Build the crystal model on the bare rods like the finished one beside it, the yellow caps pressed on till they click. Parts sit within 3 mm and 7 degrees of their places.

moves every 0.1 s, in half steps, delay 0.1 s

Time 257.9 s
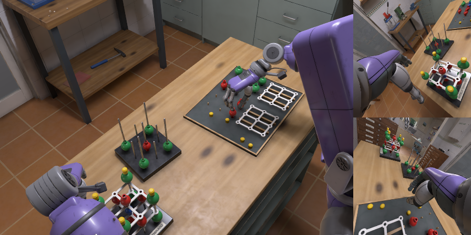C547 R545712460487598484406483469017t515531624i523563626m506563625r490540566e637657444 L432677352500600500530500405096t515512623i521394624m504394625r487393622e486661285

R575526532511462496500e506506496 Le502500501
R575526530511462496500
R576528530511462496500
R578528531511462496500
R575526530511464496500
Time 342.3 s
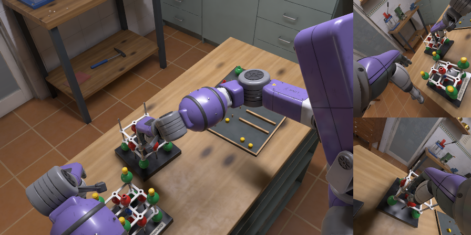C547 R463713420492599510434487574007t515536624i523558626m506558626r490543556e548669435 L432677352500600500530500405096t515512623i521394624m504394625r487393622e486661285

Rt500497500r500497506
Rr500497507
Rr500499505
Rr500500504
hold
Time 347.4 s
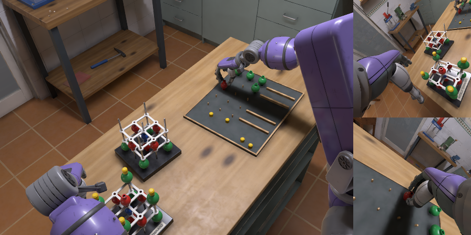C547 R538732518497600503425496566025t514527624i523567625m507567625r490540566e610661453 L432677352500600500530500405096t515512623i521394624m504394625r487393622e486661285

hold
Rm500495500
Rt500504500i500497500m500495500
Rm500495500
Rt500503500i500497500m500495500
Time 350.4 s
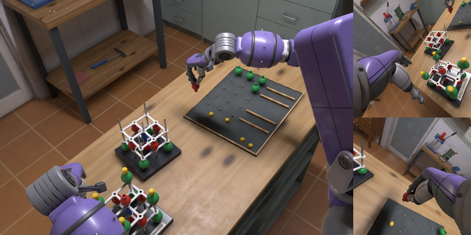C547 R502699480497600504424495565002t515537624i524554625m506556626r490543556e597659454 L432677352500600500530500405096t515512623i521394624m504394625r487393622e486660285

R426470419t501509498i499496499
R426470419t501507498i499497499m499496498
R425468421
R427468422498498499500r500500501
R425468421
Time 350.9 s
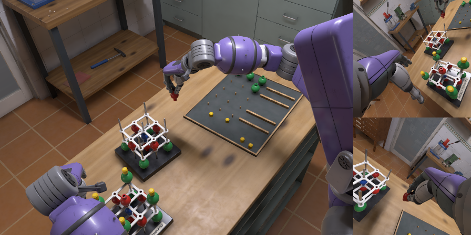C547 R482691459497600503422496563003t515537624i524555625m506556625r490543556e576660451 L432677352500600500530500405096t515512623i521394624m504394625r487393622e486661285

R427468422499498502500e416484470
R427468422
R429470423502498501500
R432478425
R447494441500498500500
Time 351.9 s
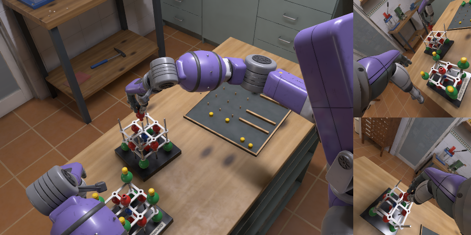C547 R458686434497600503421496561003t515537624i524555625m506556625r490543556e550658438 L432677352500600500530500405096t515512623i521394624m504394625r487393622e486661285

hold
R502504501502500501500
R503506499505500504500
R501508498505500504500
R501508498504500502500
R500512500504500502500
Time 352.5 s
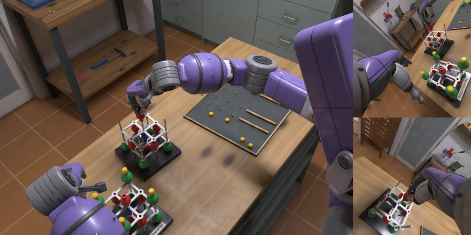C547 R459687434494600505421492561003t515537624i524555625m506556625r490543556e551659439 L432677352500600500530500405096t515512623i521394624m504394625r487393622e486661285

R500516500502500501500
R500522500
R500526500
R500534500
R500540500e505512503
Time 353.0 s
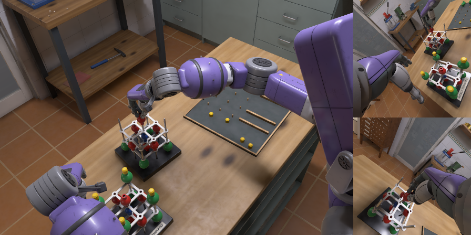C547 R459693434494600506421491561003t515537624i524555625m506556625r490543556e552662439 L432677352500600500530500405096t515512623i521394624m504394625r487393622e486661285

R500538500
R500528500
R500516500
hold
hold
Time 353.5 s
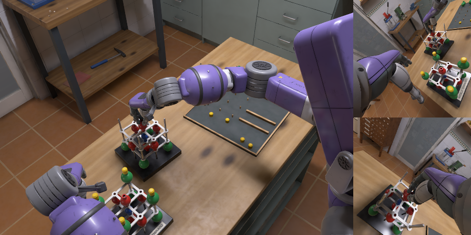C547 R459700434494600506421492561003t515537624i524555625m506556625r490543556e553664439 L432677352500600500530500405096t515512623i521394624m504394625r487393622e486661285

hold
Rt500503499i499498499m500498499
Rt500499500i500499500m500499500
Ri500501500m500501500
Rt500499500i500502500m500502500
Rt500498500i500503500m500503500
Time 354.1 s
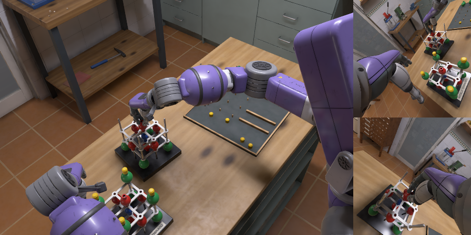C547 R459700434494600506421492561005t515535624i524555625m506557625r490543556e553664439 L432677352500600500530500405096t515512623i521394624m504394625r487393622e486661285

Rt500497500i500503500m500503500
Rt500494500i500509500m500508500r500498503
Rr500499505
Ri500505500m500504500r500499505
Rr500499505
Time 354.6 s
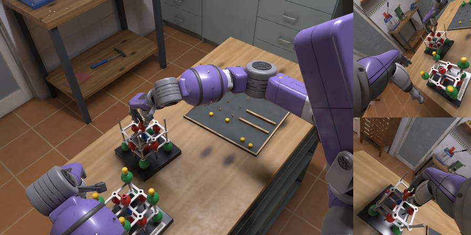C547 R459700434494600506421492561020t515530624i524565625m506565625r490542560e553664439 L432677352500600500530500405096t515512623i521394624m504394625r487393622e486661285

Rm501500500r500499504
Rr500499504
hold
hold
R502484501t500494500i500506500m500505500
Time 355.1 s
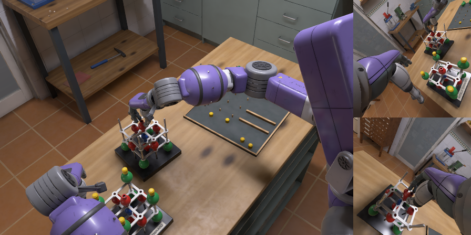C547 R459700434494600506421492561021t515529624i524565625m507565625r490540566e553664439 L432677352500600500530500405096t515512623i521394624m504394625r487393622e486661285

R507466504t500488500i500511500m500511500
R527460518t500488500i500511500m500511500
R548466534498498499500
R564486547
R571510550
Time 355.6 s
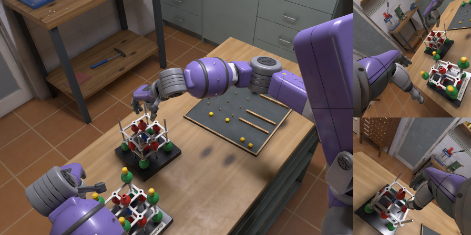C547 R466693439494600506421492561045t515517624i524577625m507577625r490540566e561662445 L432677352500600500530500405096t515512623i521394624m504394625r487393622e486661285

R573522551499498497500e580500537
R573524551e583496531
R573522551498498499500
R574524554498498499500
R572524553497498496500
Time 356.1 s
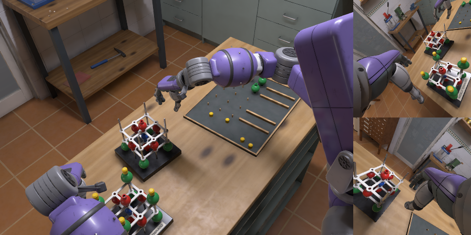C547 R487699453495600505420493559046t515516624i524577625m507577625r490540566e583662453 L432677352500600500530500405096t515512623i521394624m504394625r487393622e486660285

R571522550
R573522551498498499500
R575524552498498499500
R575522552499498497500
R573522551499498497500
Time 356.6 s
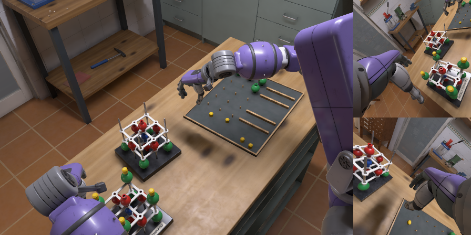C547 R505704466496600503419495558046t515516624i524577625m507577625r490540566e604659454 L432677352500600500530500405096t515512623i521394624m504394625r487393622e486660285

R571522550
R573524551498498499500
R575524552498496499500
R574522554
R572522553499498497500
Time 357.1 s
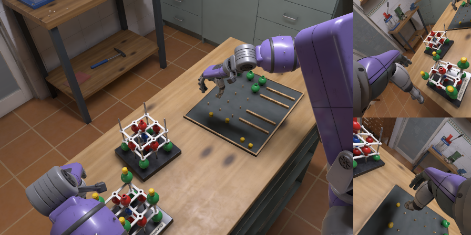C547 R524710479497600502417496556046t515516624i524577625m507577625r490540566e621652451 L432677352500600500530500405096t515512623i521394624m504394625r487393622e486660285

R573522551
R571522550498498499500e537488487
R575522552498498499500e534486485
R573522551498498499500e528488487
R575522552499498497500
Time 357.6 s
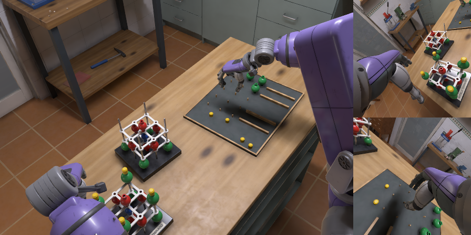C547 R543716492498600501416498555046t515516624i524577625m507577625r490540566e630648448 L432677352500600500530500405096t515512623i521394624m504394625r487393622e486661285

R572522553
R573524551499498497500
R573522551
R568520548
R552516539500498500500
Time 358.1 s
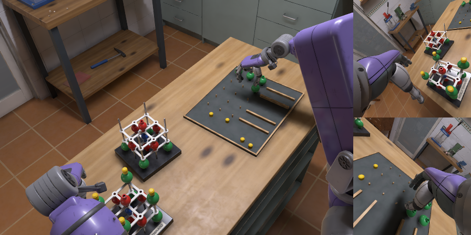C547 R563722506499600500416499554046t515516624i524577625m507577625r490540566e633647446 L432677352500600500530500405096t515512623i521394624m504394625r487393622e486661285

R536512526
R518506513
R505502503
hold
hold
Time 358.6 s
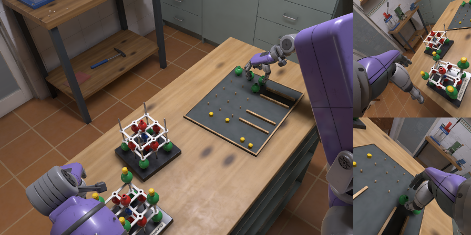C547 R570724511499600500415499553046t515516624i524577625m507577625r490540566e634648446 L432677352500600500530500405096t515512623i521394624m504394625r487393622e486661285

R500514500499498497500
R502528501
R501544498
R502550501
R500548500
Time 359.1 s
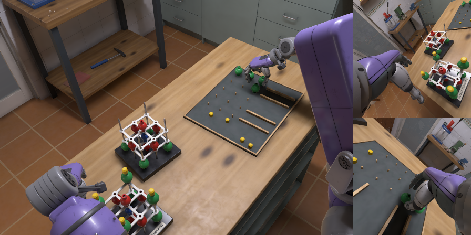C547 R570731511500600500415501552046t515516624i524577625m507577625r490540566e631650448 L432677352500600500530500405096t515512623i521394624m504394625r487393622e486661285

R502534501
R500518500
hold
hold
hold
Rt500506500i500495500m500495500
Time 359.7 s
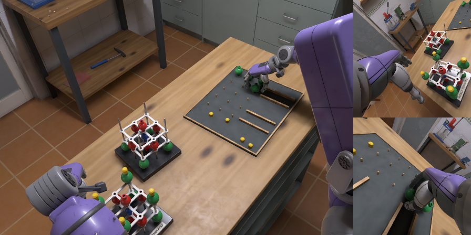C547 R570737511500600500415500552046t515516624i524577625m507577625r490540566e629652448 L432677352500600500530500405096t515512623i521394624m504394625r487393622e486661285

hold
Ri500495500m500495500
Rt500504500i500495500m500495500
Rt500504500i500495500m500495500
Rt500504500i500495500m500495500
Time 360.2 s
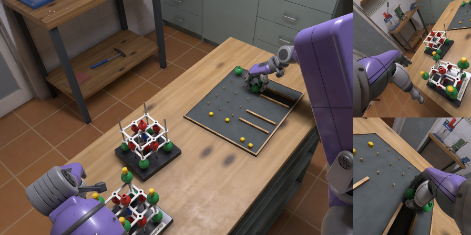C547 R570737511500600500415500552031t515523624i524569625m507570625r490540566e629652448 L432677352500600500530500405096t515512623i521394624m504394625r487393622e486661285

Rt500499500i500495500m499500500
Rt500503499i500499499m500499499
Rt501508498i499498499m500497498r500500498
Rt501510498i499498499m500496499r500500497
R500490500i499497499r500500497
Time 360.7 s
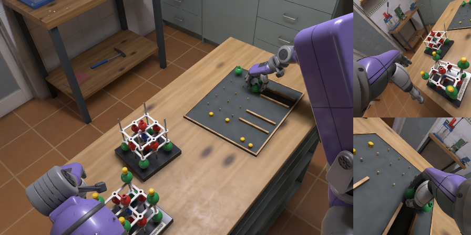C547 R570737511500600500415501552029t515524624i524568625m506568625r490541564e629652448 L432677352500600500530500405096t515512623i521394624m504394625r487393622e486661285

R500474500t501507499i500496499r500500497
R496450498m500496499r500500497
R492426494t500507499r500500497
R472418484
R444430468t500509499m500496499r500501497
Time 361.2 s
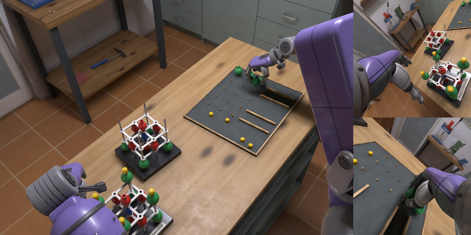C547 R568722509500600500415500552028t515524624i524568625m506568625r490541560e633647446 L432677352500600500530500405096t515512623i521394624m504394625r487393622e486661285

R422448455500498500500t500509498i499495499
R414464449t501510498m500495498r500501497
R408468446t501511497i499494499m500494498r500501498
R406470446
R408470446500498500500r500501499
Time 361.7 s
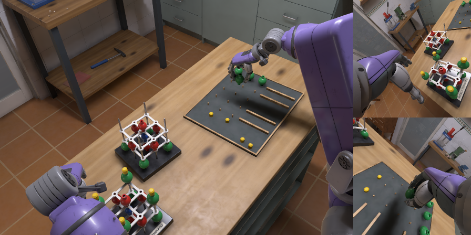C547 R545711496501600500414501551028t515525624i524568625m506568625r490542556e629647448 L432677352500600500530500405096t515512623i521394624m504394625r487393622e486661285

R406470446
R407470448499498502500
R408470446
R408470446
R406470446e421524515
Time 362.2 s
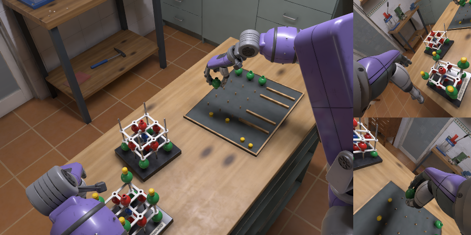C547 R520703482500600500414500550028t515525624i524567625m507568625r490543556e614655453 L432677352500600500530500405096t515512623i521394624m504394625r487393622e486661285

R406470446500498500500
R410468447
R408472446
R410472447
R408470446500498500500
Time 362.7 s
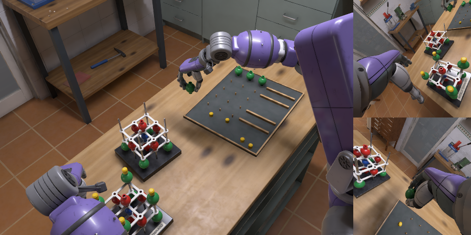C547 R493695467501600500413501549028t515525624i524567625m507568625r490543556e591660454 L432677352500600500530500405096t515512623i521394624m504394625r487393622e486661285

R406470446
R406470446502498501500e404492478
R409472445
R409474445
R405478445499498502500
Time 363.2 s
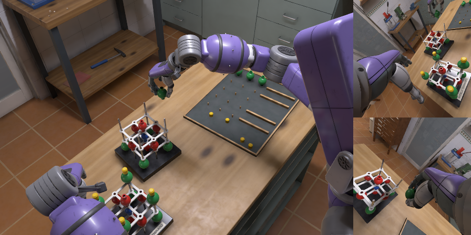C547 R471688454501600500412501548028t515525624i524567625m507568625r490543556e565658447 L432677352500600500530500405096t515512623i521394624m504394625r487393622e486661285

R405484445
R403490444
R406496446502498501500
R412500448
R428502456
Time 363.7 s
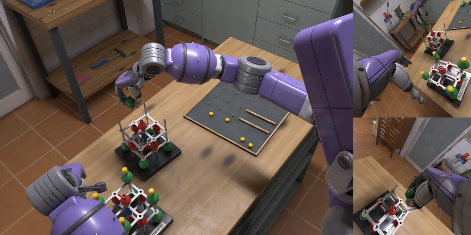C547 R446686439501600499412501547028t515525624i524567625m507568625r490543556e541654430 L432677352500600500530500405096t515512623i521394624m504394625r487393622e486661285

R450510471
R473510487
hold
R497502501
hold
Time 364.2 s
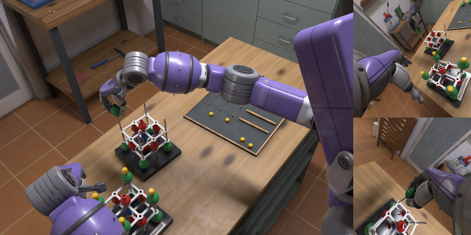C547 R439687435500600500412500547028t515525624i524567625m507568625r490543556e534653422 L432677352500600500530500405096t515512623i521394624m504394625r487393622e486661285

hold
R501508498
R503516499
R502520501498500499500
R499520502
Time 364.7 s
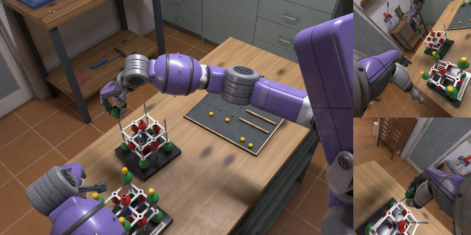C547 R439690435500600500412500547028t515525624i524567625m507568625r490543556e535655423 L432677352500600500530500405096t515512623i521394624m504394625r487393622e486661285

R498526499e502506501
R500536500
R500548500
R500560500
R500552500
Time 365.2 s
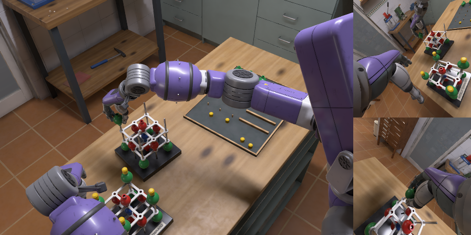C547 R439701435501600499412501547028t515525624i524568625m507568625r490543556e535660423 L432677352500600500530500405096t515512623i521394624m504394625r487393622e486661285

R500536500
R501518498
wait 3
Rt501505499i500497499m500497499
Rt501500500i500499500m500499500
Rt500499500i500501500m500501500
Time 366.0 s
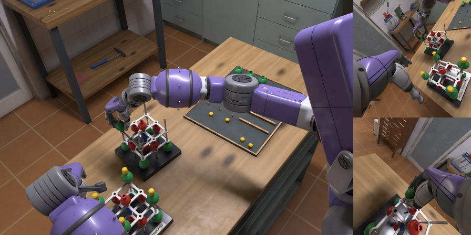C547 R439706435500600499412501547030t515524624i524569625m507569625r490543556e536662423 L432677352500600500530500405096t515512623i521394624m504394625r487393622e486661285

Rt500499500i500502500m500502500
Rt500498500i500502500m500502500
Rt500497500i500503500m500503500
Rt500494500i500506500m500506500r500499504
Rt500496500m500505500r500497506
Rr500497507
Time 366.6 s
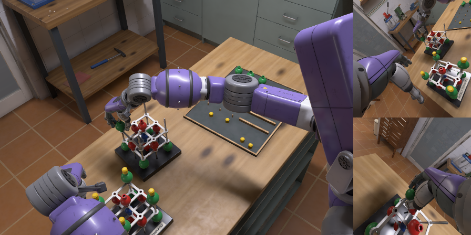C547 R439706435500600499412501547041t515518624i524575625m507575625r490541559e536662423 L432677352500600500530500405096t515512623i521394624m504394625r487393622e486661285

Rr500499506
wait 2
Rr500500501
Rr500500501
hold
R500490500t500498500i500502500m500502500
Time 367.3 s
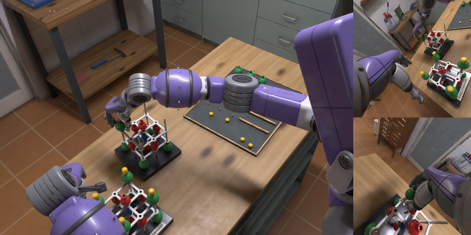C547 R439706435500600499412501547043t515518624i524576625m507576625r490540566e536662423 L432677352500600500530500405096t515512623i521394624m504394625r487393622e486661285

R500476500
R503452504
R511428510500502500500
R532430525500506500500
R560456545500512500500e551484560
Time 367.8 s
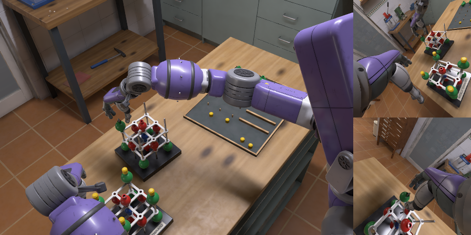C547 R442693437500600499413500548046t515516624i524578625m507578625r490540566e538657426 L432677352500600500530500405096t515512623i521394624m504394625r487393622e486661285

R578482563501518498500
R587494569500518500500
R583504563500518500500
R581510562499518497500
R579514561499516497500
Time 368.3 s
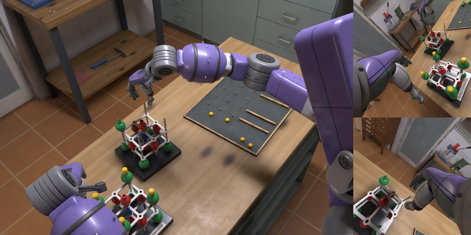C547 R464691454500600500422500562046t515516624i524578625m507578625r490540566e557659443 L432677352500600500530500405096t515512623i521394624m504394625r487393622e486661285

R574516558500514500500
R573520556500516500500
R571522555498516499500e565502527
R569524554498514499500e562498523
R568522553500514500500
